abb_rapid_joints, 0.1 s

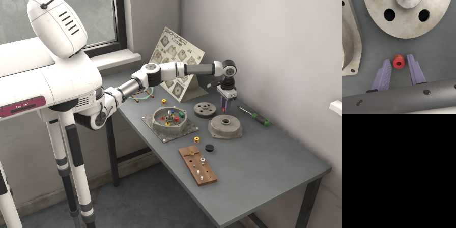R joints -24 94 91 55 87 91 158, 913 -33 23, 1 1 -100, 14 99 1, 32. Torso joints 579. Base. Camera -118 -1211 1065, 42 70 -57, 85 -52 0
MoveAbsJ [-24.3,94.3,91.4,54.6,86.6,91.0,157.9], vmax, fine, tool0;
g_MoveTo 32.1;
Set_torso [579.0];
Set_base [0.0,0.0,0.0];

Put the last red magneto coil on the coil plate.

g_MoveTo 0.1;
